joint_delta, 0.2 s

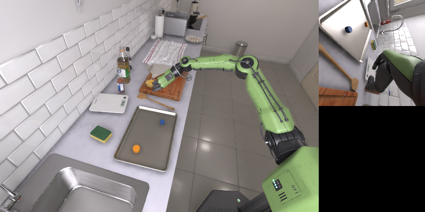R joints -28 121 70 37 55, 595 -539 119, 59 -35 -73, 51 86 1, 12, tips 17 28 106, 18 67 108, 6 43 74, -10 40 66. Torso joints 504. Camera 578 220 698, -1 -72 -69, -100 -4 6

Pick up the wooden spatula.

R500500500500500499t500500500i500500500m500500499r500500500 T472
